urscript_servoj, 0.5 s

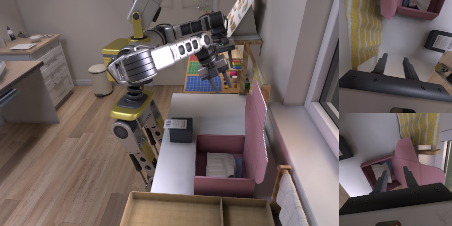R joints 123 47 -106 120 -89 71 -27, 443 -134 345, 43 13 -89, 88 17 45, 42. L joints 100 25 -77 105 90 -101 0, 428 53 354, 24 -2 -97, -96 -18 -23, 43. Torso joints 435. Base. Camera 534 -1022 810, -29 78 -55, 95 31 -6
servoj([2.1423, 0.8145, -1.8534, 2.1022, -1.5603, 1.2342, -0.4737]) # right
rq_move(157) # right
servoj([1.7435, 0.4381, -1.3388, 1.8336, 1.5632, -1.7580, -0.0033]) # left
rq_move(155) # left
set_torso([0.435])
set_base([0.000, 0.000, 0.0000])

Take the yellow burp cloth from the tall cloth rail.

servoj([2.1790, 0.5754, -1.8092, 1.9091, -1.6232, 1.2365, -0.3914]) # right
servoj([1.9365, 0.5179, -1.4726, 1.5957, 1.6991, -1.7739, -0.2903]) # left
set_base([0.000, 0.000, 0.0005])
